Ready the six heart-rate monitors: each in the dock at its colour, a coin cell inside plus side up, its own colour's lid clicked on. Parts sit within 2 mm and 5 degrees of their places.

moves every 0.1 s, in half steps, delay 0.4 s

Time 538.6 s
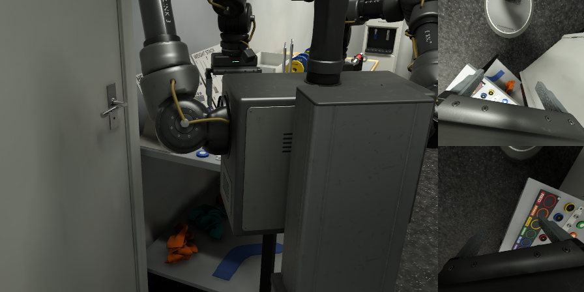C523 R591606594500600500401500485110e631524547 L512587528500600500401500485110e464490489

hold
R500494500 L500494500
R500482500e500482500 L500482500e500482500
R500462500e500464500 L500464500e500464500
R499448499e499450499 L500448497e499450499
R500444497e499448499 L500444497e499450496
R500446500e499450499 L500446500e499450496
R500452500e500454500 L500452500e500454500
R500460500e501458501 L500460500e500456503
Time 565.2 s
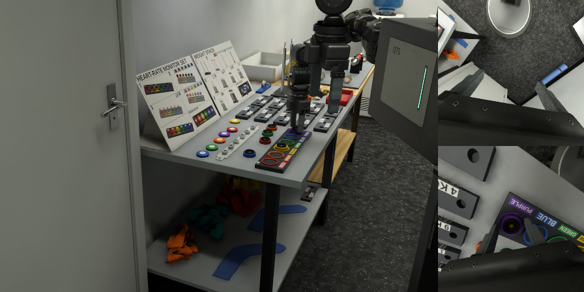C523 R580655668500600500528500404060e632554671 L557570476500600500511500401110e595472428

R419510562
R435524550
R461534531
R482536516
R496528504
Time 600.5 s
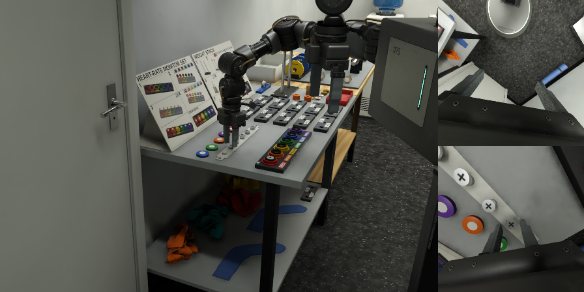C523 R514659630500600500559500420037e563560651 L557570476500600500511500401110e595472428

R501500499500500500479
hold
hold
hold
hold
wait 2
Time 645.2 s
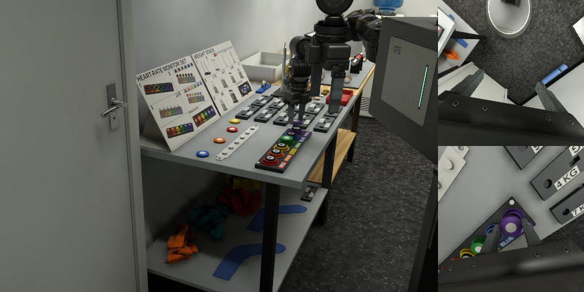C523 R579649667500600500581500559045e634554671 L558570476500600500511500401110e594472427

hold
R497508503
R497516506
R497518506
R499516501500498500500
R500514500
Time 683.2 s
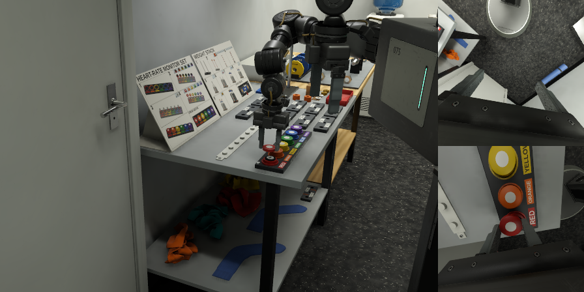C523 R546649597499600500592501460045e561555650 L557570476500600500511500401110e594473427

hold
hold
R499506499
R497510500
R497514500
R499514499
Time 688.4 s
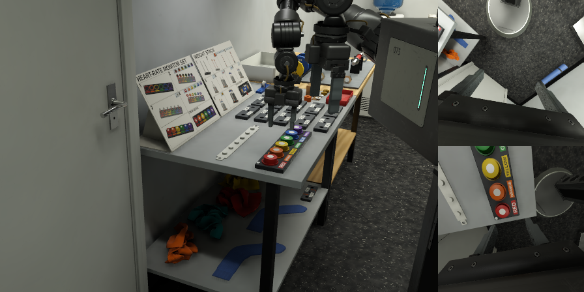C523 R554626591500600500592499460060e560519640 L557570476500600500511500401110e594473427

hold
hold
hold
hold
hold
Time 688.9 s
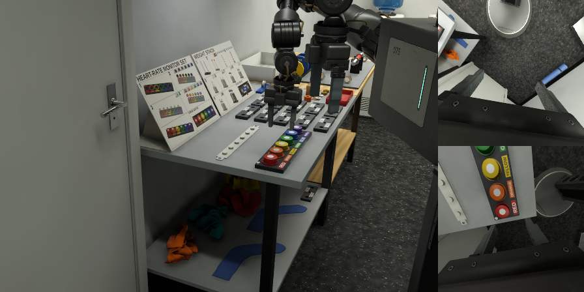C523 R553626591500600500592499460060e560519640 L557570476500600500511500401110e594473427

done
